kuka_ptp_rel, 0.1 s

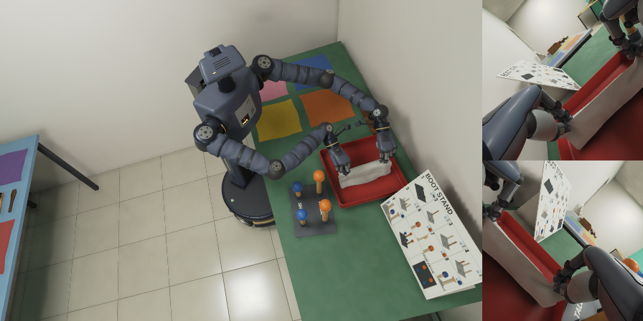R joints 72 -5 -91 73 20 -105 102, 606 43 114, 26 -22 -94, 82 -46 33, 0, tips 16 38 125, 23 50 125, 8 49 124, -10 43 56, -22 42 51. L joints 63 32 -59 56 102 -45 -55, 726 177 114, 26 -22 -94, -54 77 -33, 0, tips 13 -39 125, 24 -47 125, 7 -50 126, -10 -43 56, -22 -42 50. Torso joints 697. Base. Camera 849 -659 1489, -44 32 -84, 80 56 -21

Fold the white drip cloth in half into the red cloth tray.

R: PTP_REL {A1 -0.23, A2 -0.41, A3 0.04, A4 -0.25, A5 0.01, A6 -0.28, A7 0.28}
L: PTP_REL {A1 0.23, A2 0.68, A3 -1.22, A4 0.58, A5 0.85, A6 0.54, A7 0.14}
